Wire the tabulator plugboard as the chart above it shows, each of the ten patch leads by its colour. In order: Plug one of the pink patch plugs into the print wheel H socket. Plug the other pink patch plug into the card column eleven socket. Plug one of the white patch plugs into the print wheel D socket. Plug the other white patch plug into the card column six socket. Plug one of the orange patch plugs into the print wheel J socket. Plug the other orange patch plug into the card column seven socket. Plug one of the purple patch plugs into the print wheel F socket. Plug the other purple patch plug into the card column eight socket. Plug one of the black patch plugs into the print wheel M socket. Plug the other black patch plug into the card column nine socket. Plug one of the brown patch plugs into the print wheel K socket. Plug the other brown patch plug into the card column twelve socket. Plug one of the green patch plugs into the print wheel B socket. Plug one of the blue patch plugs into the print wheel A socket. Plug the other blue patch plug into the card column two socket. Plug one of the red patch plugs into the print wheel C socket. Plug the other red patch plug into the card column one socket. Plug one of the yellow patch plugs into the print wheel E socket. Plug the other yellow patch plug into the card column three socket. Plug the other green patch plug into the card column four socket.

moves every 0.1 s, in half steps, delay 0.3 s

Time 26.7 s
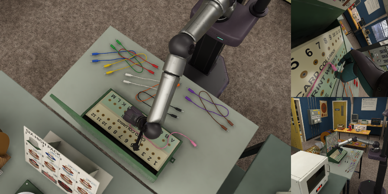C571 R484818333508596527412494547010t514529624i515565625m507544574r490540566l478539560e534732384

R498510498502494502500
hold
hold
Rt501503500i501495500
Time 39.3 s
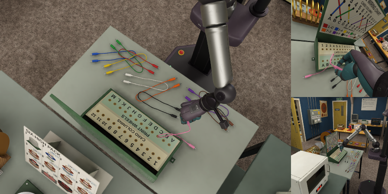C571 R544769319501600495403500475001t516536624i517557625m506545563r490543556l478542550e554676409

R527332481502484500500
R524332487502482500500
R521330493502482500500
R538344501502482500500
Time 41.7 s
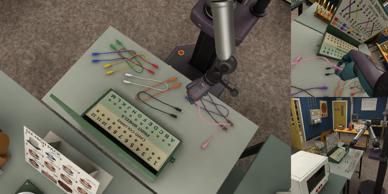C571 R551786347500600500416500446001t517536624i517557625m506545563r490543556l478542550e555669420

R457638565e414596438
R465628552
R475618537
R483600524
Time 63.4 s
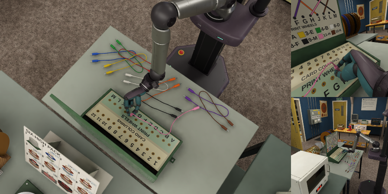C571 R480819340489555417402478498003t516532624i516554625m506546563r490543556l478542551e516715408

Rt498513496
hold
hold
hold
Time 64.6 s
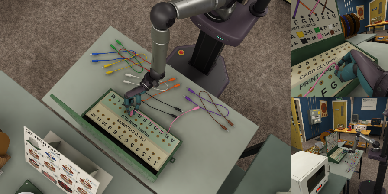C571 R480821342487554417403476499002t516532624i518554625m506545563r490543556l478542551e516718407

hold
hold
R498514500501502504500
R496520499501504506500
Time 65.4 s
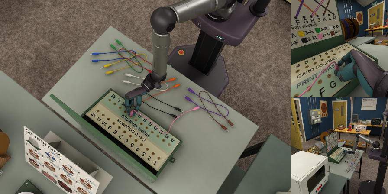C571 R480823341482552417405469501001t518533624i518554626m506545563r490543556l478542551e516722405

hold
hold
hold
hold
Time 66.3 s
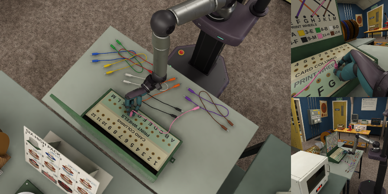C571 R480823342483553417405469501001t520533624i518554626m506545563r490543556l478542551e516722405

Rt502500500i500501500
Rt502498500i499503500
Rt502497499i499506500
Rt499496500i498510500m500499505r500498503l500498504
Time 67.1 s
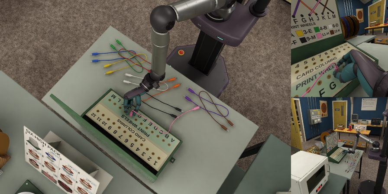C571 R479822341485554417404473500013t518526624i516564626m506544567r490541559l478540553e516719407

Rm500500505r500500502l500500502
Rr500500502
R502500502r500500502
Rr500500502l500500501
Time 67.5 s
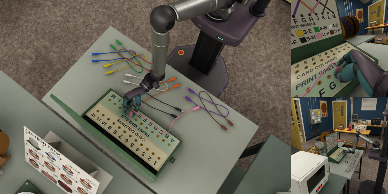C571 R479822341485554417404474500011t515528624i515565626m506543573r490540564l478540558e516719406

hold
R501496506
R504490517l501499501
R516482532502504500500
R532472549508508501500
R549466553522520503500
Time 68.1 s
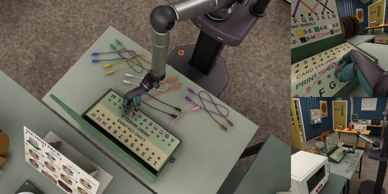C571 R480822342485554417404474500010t515529624i515565626m506543574r490540566l478540559e516719407

R563464543538536503500
R571470530552548501500
R574476520561554496500
R575482512564556488500
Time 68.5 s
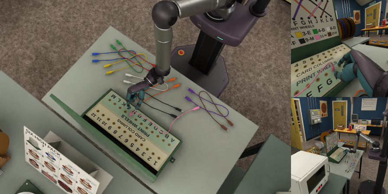C571 R486817350477562425404472507010t515529624i515565626m506543574r490540566l479539560e520710406

R578486508565556483500e584452461
R582490503564558474500e561474470
R587494500561558466500
R591498496560560460500
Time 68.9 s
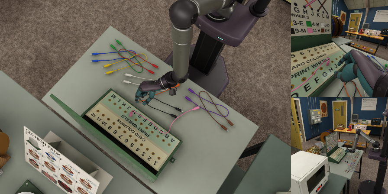C571 R496814354461583460408469526010t515529624i515565626m506543574r490540566l479539560e536698397

R596500495556560455500
R600506493551560450500
R606510494548560446500
R608514492542562441500
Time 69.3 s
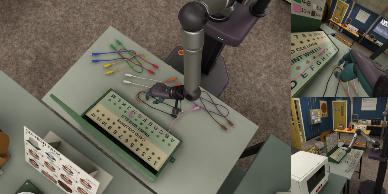C571 R510814355472596502415474546010t515529624i515565626m506543574r490540566l479539560e541699393

R610520493539562439500
R610524491533560438500
R612532493527558437500
R612540493520556438500
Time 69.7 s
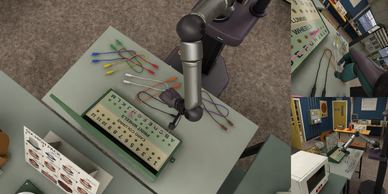C571 R528816355507595530429484568010t515529624i515565626m506543574r490540566l479539560e539711387

R612550493514554439500
R604556492509546449500
R588560492505534462500
R565558495501522476500
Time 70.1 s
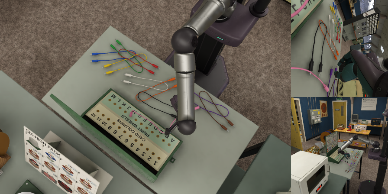C571 R548822354548581533450494586010t515529624i515565626m506543574r490540566l479539560e535727384

R539548497
R520534501
R508518501
hold
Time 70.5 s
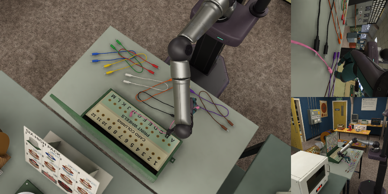C571 R561831352565571526463500593010t515529624i515565626m506543574r490540566l479539560e533739384

R500500502500500500500
hold
hold
R500510502
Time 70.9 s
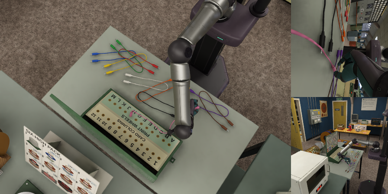C571 R562833352566571525464500593010t515529624i515565626m506543574r490540566l479539560e534741383

R502520502
R502524502
R500520502
hold
R499504504
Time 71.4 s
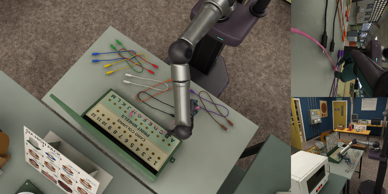C571 R562836352566571526464500593010t515529624i515565626m506543574r490540566l479539560e534743383

hold
Rt500505500i500494500
hold
Ri501493500
Rt500504500i501493500
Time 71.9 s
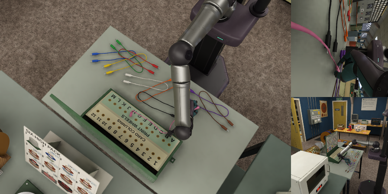C571 R562837352566571526464500593010t515529624i515564626m506543574r490540566l479539560e534744383

Rt500504500i501493499
Rt500501500i501495499
Rt501507497i502490496m500500499r500500499l500500499
Rt502514495i503484494m500500497r500500497l500500497
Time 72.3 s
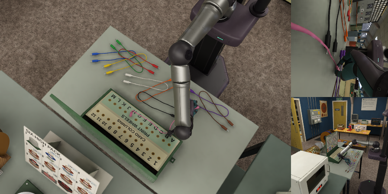C571 R562837352566571526464500593002t515534625i516559627m506543574r490540566l479539560e534744383

R500500502t502519493i503480492l501500497
Rm500500497r500500497
Rt502516495i503484494m500500497r500500497l501501497
Rt502517494i503482493m500500497
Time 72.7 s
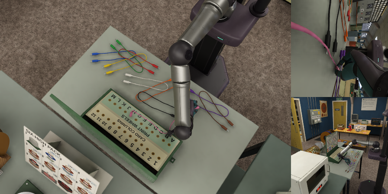C571 R562837352566571526464500593000t515535624i516557626m506543572r490540564l479539558e534744383

Rt502518493i503481492m500500497r500500497l500500498
Rm500500497r500500497l500500498
Rt502515495i503484494m500500497l500500498
R498492502t503518494i504481492m500500497r500501498l500501498
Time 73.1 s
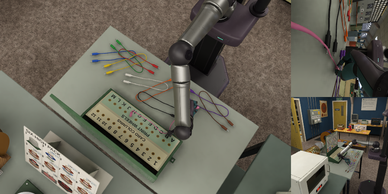C571 R562837352566571526464500593000t515535624i516557626m506544569r490540561l479540555e534744383

R496482503m500500497r500501498
R483462508m500501498l500501499
R462440515500498502500i499481492r499501499l500501499
R432420523494496511500t504512496i497486494m500501499
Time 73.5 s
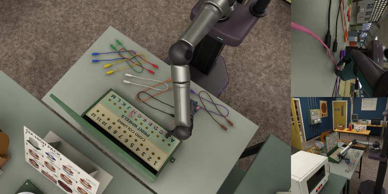C571 R562837352566570526464500593000t515535624i519557626m507544565r490540558l479540552e534744383

R403412531488492527500t505507498i497491497r500501499l500501499
R382414537481488540500i499491497r500502499e477370547
R370420539475484551500e486362557
R364428536468484554500i501491497e494366562
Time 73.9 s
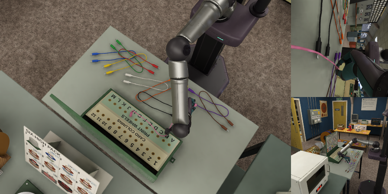C571 R555827354563573525463500593001t514535624i517556626m507545563r490541557l478541551e529732388

R358436533464484556500t500510497
R355442529461484553500t500509497
R352446522461486553500t500510497i502490497
R349452516461488551500t501511497i502488496
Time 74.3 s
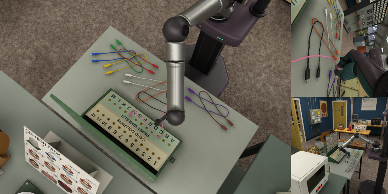C571 R533815359539591517455502589001t518534624i516557626m507545563r490543556l478542551e527710398

R346456505463488551500t500513496i502486495
R347462498464488556500t500515495i502484494
R352468490465486562500t501517494i503483493
R361476483463484568500t501519493i503481492
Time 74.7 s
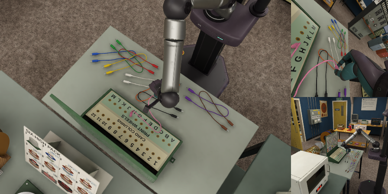C571 R507808362509600498447507584001t517534624i516557626m507545563r490543556l478542551e527696409

R372484477460482571500
R385492470454480572500
R396500464448478572500
R406508461443474565500
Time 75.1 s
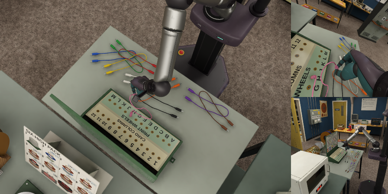C571 R481803359476594477438503579001t517535624i516556626m507545563r490543556l478542551e530692410

R413516454440472558500e470570466
R426526452444472545500e457584476
R436532449455476532500
R452534455469484520500
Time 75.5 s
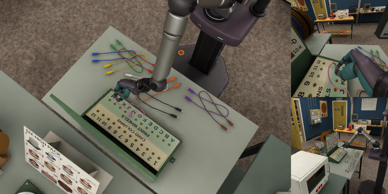C571 R462801352448568449429498570001t516535624i516556626m507545563r490543556l478542551e530697404

R468530467
R482522481
R493512491t500513496i502487496
R498506498t500508497i501492497
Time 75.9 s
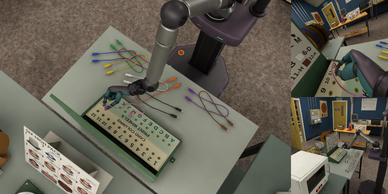C571 R451805344445545429421500561001t516535624i516556626m507545563r490543556l478542551e524710401

hold
hold
hold
R501502504
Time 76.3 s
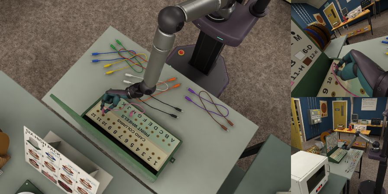C571 R450808342445542428421500561001t516534624i516557626m507545563r490543556l478542551e523713401

R501506506
R501508506
R499508504
R498508500
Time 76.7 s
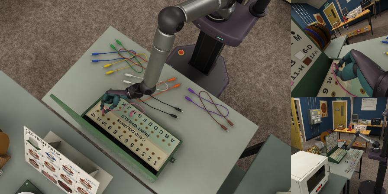C571 R450808342445542428421500561001t516534624i516557626m507545563r490543556l478542551e523713401

R498510498
R498510498
R498510498
hold
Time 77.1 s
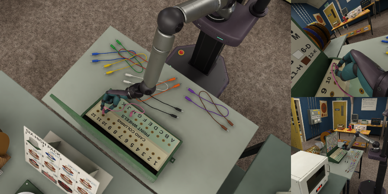C571 R449810342445542428421500561001t516534624i516557626m507545563r490543556l478542551e522714400

hold
Rt500510497i502491497
Rt500512497i502489496
Rt500514496i502487495
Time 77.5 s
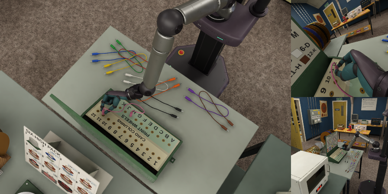C571 R449811342445542428421500561001t516534624i516557626m507545563r490543556l478542551e522716400

Rt500515495i502485494
R502502500t501521492i504479491
R502504498t501522491i504478490
R504508499
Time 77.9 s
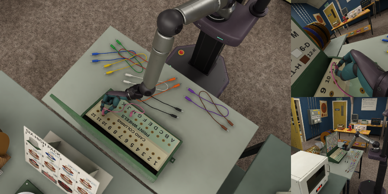C571 R449811342445542428421500561001t516535624i516557626m507545563r490543556l478542551e522716400

R503512496504502503500
R503516496505502507500i503477490
R503518494507504509500
R503516496
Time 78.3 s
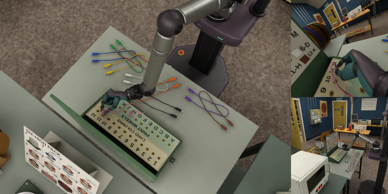C571 R449812341445542428421500561000t516536624i517557626m507545563r490543556l478542551e522717399

hold
R500512498
hold
hold
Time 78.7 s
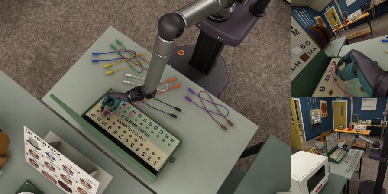C571 R450813341442541430422495562000t517536623i518557626m507545563r490543556l478542551e523720397

R501514496504500503500
R501520496505502505500
R501526494507504507500
R499526492507504507500
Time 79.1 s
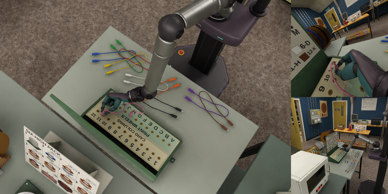C571 R450813341441541431422494562000t517536623i518557626m507545563r490543556l478542551e523720397

hold
hold
hold
hold
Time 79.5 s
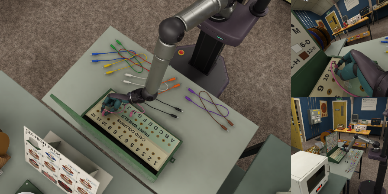C571 R449815340438540433424489564000t519537623i518557626m507545563r490543556l478542551e524724394

R498502500497496492500
R496490503494494485500
R495488505494494485500
R497490504t499515495i501481492
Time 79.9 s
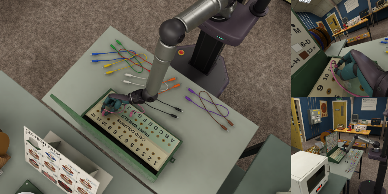C571 R450815340437540433424488564000t520538623i518558626m507545563r490543556l478542551e524724395

Rt501505498i500494498
Rt502500499i501502500
Rt502498499i501504500
Rt502496500i501505500
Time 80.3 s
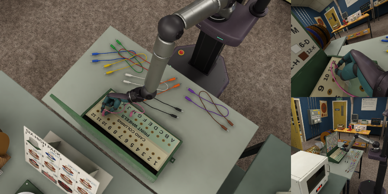C571 R449814341442543430422495562000t517536623i516557626m507545563r490543556l478542551e523720397

Rt500493501i500507500m500499505r500498504l500498504
Rt498493501i499505499m500499506r500499504l500499503
Rt497497501i498502500m500500506r500498507l501498506
Rm500500506r500500504l501500503
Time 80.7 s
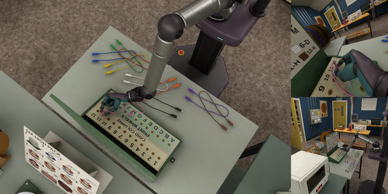C571 R449814341442542430422495562006t518533623i517562626m507545563r490543556l478542551e523719397

Ri499499500m500500502r500500503l500500503
Rm500500502r500500502l500500502
Rm500500502r500500502
hold
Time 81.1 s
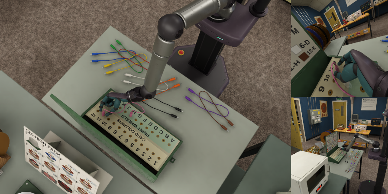C571 R449814341442543430422495562012t516528624i515566626m507544571r490541563l479540557e523719397

Rr500499501l500500501
Rm499500502r500499501
R503496506r500499501
R512492516m500500501l501499501
R524484533504500501500
R537474553512498498500
R544470564533496494500
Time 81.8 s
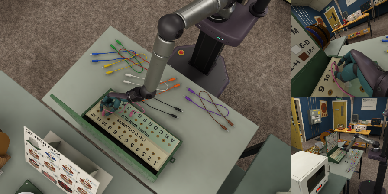C571 R449813341442543430422495562011t516528624i515565626m506544574r490540566l478540559e523718398

R542468566558494488500
R536474559577488482500
R529478552588482478500
R526484546590474476500
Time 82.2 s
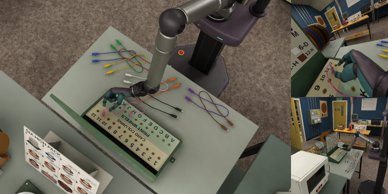C571 R455810349444551435421490560011t515528624i515565626m507544574r490540566l479539560e526708400

R522488543590466476500
R521492541588458478500
R521498541584450477500
R521502541581444481500
